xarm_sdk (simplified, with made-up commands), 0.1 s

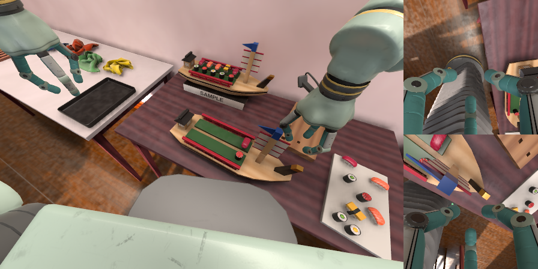R 343 -217 272, -2 -12 -99, -27 -96 12, 37, tips 0 -26 147, 23 13 147, -23 13 147. L 368 392 359, 0 0 -100, 100 -6 0, 46, tips 0 31 146, 27 -16 147, -26 -16 147. Base. Camera 98 11 586, 58 8 -81, 14 -99 0
right.set_servo_cartesian([343.4, -216.9, 272.0, 173.2, -0.8, -15.7])
right.set_gripper_position(220)
right.move_thumb(0.0, -26.3, 146.7)
right.move_index(23.0, 13.2, 147.0)
right.move_middle(-22.9, 13.3, 147.0)
left.set_servo_cartesian([367.7, 391.7, 358.6, -179.8, 0.2, 86.6])
left.set_gripper_position(275)
left.move_thumb(0.0, 31.0, 146.4)
left.move_index(27.0, -15.6, 147.0)
left.move_middle(-26.5, -15.5, 146.7)
base.move(0.0, 0.0, 0.0)

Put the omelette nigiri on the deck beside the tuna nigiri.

right.set_servo_cartesian([322.5, -283.1, 229.6, 174.8, -0.5, -26.2])
right.set_gripper_position(222)
right.move_thumb(0.0, -26.5, 146.7)
right.move_index(22.3, 12.6, 147.0)
right.move_middle(-23.1, 13.0, 147.0)
left.set_servo_cartesian([367.6, 392.0, 358.4, -179.8, 0.2, 86.6])
left.set_gripper_position(276)
left.move_thumb(0.0, 30.7, 146.8)
left.move_index(27.1, -15.8, 146.9)
left.move_middle(-26.6, -15.7, 146.7)
